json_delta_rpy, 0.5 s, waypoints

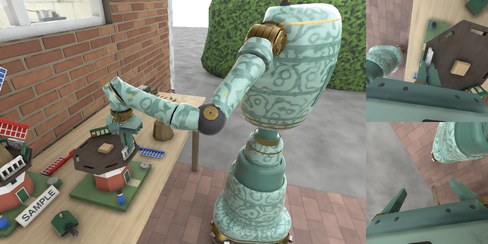R 133 -320 807, -1 0 -100, 0 100 0, 110. L 371 578 950, 0 -1 -100, 95 30 0, 7. Base. Camera -117 967 1402, 47 -72 -51, -84 -54 -1

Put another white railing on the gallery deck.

{"right": {"position": {"x": 0.1, "y": 0.0, "z": 0.2}, "rotation": {"roll": -0.2, "pitch": -0.4, "yaw": -0.1}}, "left": {"position": {"x": 0.5, "y": -0.5, "z": -3.9}, "rotation": {"roll": -0.4, "pitch": -0.3, "yaw": -0.5}, "grip": 0.00}, "base": {"forward": 0.1, "left": -0.2, "turn_left": 0.0}}
